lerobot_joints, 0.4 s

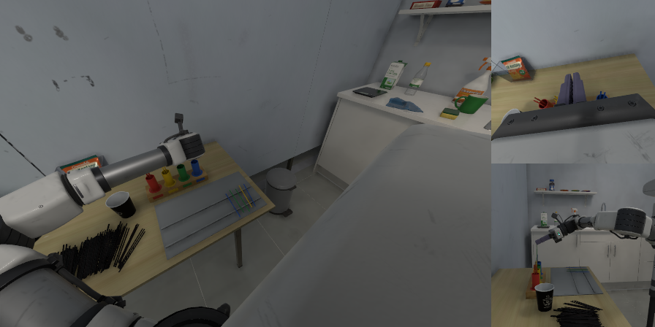R joints -34 104 88 118 142 80 90, 822 -199 221, 91 -4 -42, -5 -100 -2, 3. Torso joints 518. Base. Camera 234 -56 570, 58 -50 -64, -66 -75 0
{"j1.pos": -33.7, "j2.pos": 104.3, "j3.pos": 88.0, "j4.pos": 118.3, "j5.pos": 141.9, "j6.pos": 80.2, "j7.pos": 89.9, "grip.pos": 3, "t1.pos": 518.2, "forward.pos": 0.0, "left.pos": 0.0, "turn_left.pos": 0.0}

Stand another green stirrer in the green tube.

{"j1.pos": -32.8, "j2.pos": 99.5, "j3.pos": 95.2, "j4.pos": 119.3, "j5.pos": 150.1, "j6.pos": 79.7, "j7.pos": 85.6, "grip.pos": 0, "t1.pos": 518.6, "forward.pos": -0.2, "left.pos": 0.1, "turn_left.pos": 0.0}
